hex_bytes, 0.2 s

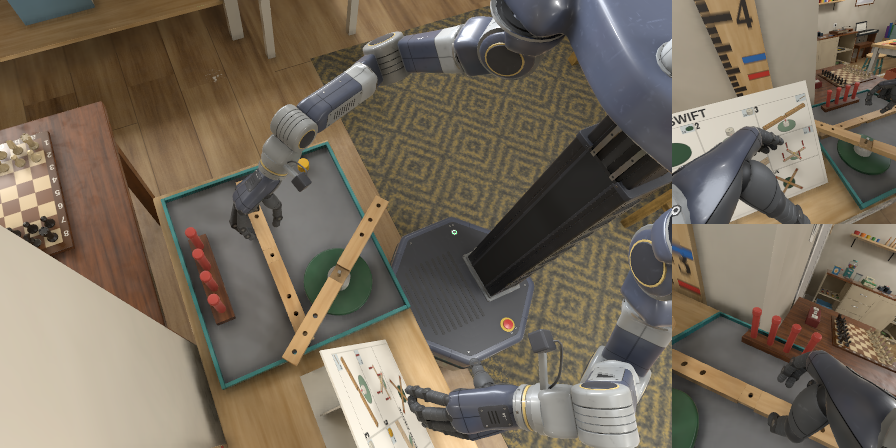R -119 906 377, 13 95 -30, -92 0 -40, 43, tips 15 18 124, 24 76 125, 6 76 125, -10 40 66, -22 39 60. L 208 775 61, -19 88 43, 91 0 41, 96, tips 15 12 123, 21 -106 124, 4 -106 125, -13 -107 122, -28 -104 102. Base. Camera 985, 4 92 39, 100 -4 0

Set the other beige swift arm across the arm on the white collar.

7DB81485E7F77F77E78E5800800800800800800800800800800800800800800800800800800800800800000800800800800800800800800800800800800800800800800800800
